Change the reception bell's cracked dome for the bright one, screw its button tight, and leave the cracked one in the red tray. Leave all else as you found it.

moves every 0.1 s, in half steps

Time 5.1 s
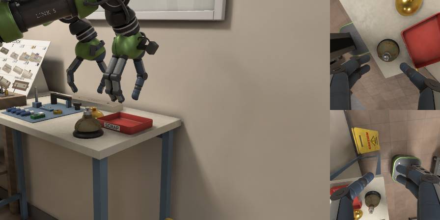C514 R481536429496600494442493419045t500469646i512530646m488530646e394499390 L444542483490599496592511539060t500539646i512462647m488462647e348491470

hold
hold
hold
hold
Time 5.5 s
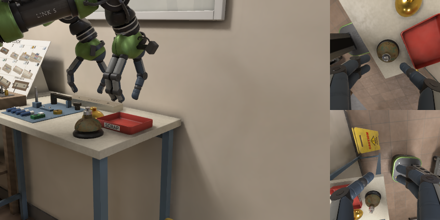C514 R480536430496600494442493419045t500469646i512530646m488530646e393499390 L444542484490599496591511539060t500539646i512462647m488462647e347491470

hold
hold
hold
hold
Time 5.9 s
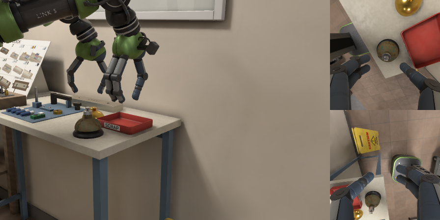C514 R481536430496600494442493419045t500469646i512530646m488530646e393499390 L444542483490599496591511539060t500539646i512462647m488462647e347491470

L498514497t500498500i500502500m500502500
L499532494t500490500i500510500m500510500
L501552490500502500500t500488500i500512500m500512500
L503560489t500492500i500508500m500508500
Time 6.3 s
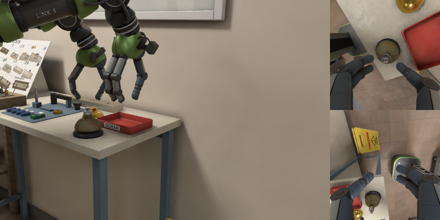C514 R481536430496600494442493419045t500469646i512530646m488530646e394499390 L445549482490599496592511538042t500530646i512471647m488471647e348491470

L502558492t500489497i500508498m500508498
L500548496t500497500i500503500m500503500
L496538498t500489497i500509498m500509498
L496528500t500477491i500519494m500519494
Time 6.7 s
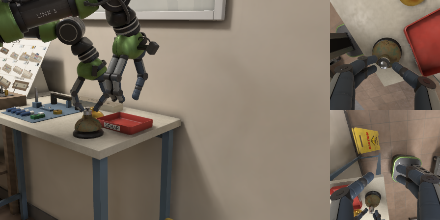C514 R481536430496600494442493419045t500469646i512530646m488530646e394499390 L445558481490599496592511538024t500520643i512479645m488479645e349491470

L496516500t500496499i500504499m500504499
L496506500499500498500t500510503i500493502m500493502
Lt500513505i500492503m500491503
Li500493503m500492503
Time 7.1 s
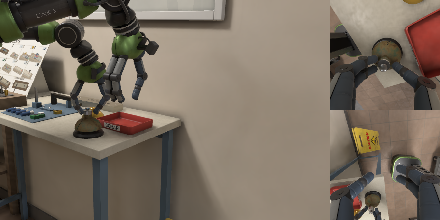C514 R481536430496600494442493419045t500469646i512530646m488530646e393499390 L445559481490599496592511538032t500526646i512476647m488476646e349491470

Lt500502501i500498501m500498501
Lt500495500i500505500m500504500
L496498500502498499500t500493499i500507499m500506499
L496498500502496499500t500493499m500506499
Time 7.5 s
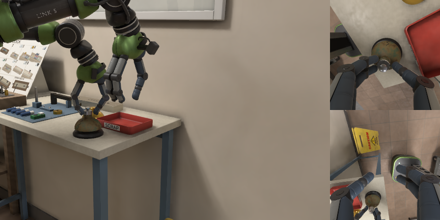C514 R481536430496600494442493419045t500469646i512530646m488530646e394499390 L445559481490599496592510539026t500522646i512480647m488479647e348491470

L497498499500494500500t500494500i500506500m500506500
L497498499500488500500t500495500i500505500m500505500
L498500501500470500500t500501500i500502500m500502500
L497502502500448500500t500489496i500508497m500508497
